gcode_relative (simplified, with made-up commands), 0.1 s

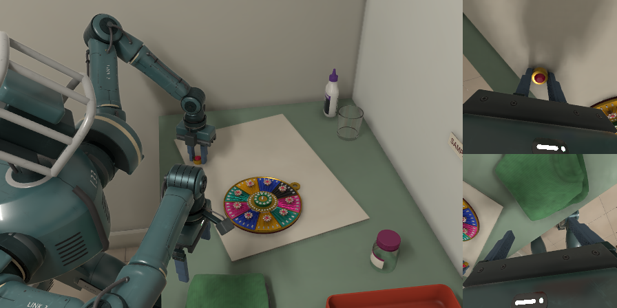R 349 45 153, 0 0 -100, 0 -100 0, 110. L 156 505 19, 0 -1 -100, 100 -6 0, 30. Base. Camera 672 -567 963, -28 73 -62, 94 33 -3

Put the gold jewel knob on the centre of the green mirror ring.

T2 G91 G1 X0.0 Y0.0 Z3.0 A0.0 B0.0 C0.0 S0.0
